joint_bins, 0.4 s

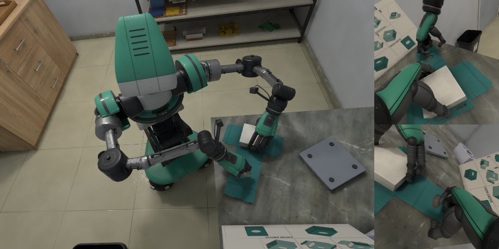R joints 117 12 -85 86 78 -68 36, 563 129 23, 0 -1 -100, 75 66 -1, 27, tips 16 18 107, 16 76 108, 6 43 75, -10 40 66, -22 39 59. L joints 66 75 -27 106 112 -82 -19, 492 280 29, -14 -17 -98, -62 78 -4, 96, tips 16 13 123, 21 -100 126, 4 -99 125, -13 -97 122, -28 -98 105. Torso joints 118. Base. Camera 791 -95 834, -53 17 -83, 47 87 -12

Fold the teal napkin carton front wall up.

127 129 127 129 127 129 128 73 128 128 128 128 128 128 128 128 128 128 128 128 128 128 128 128 128 128 128 128 128 128 218 128 127 128 128 128 128 128 128 128 129 128 128 128 128 128 128 128 128 128
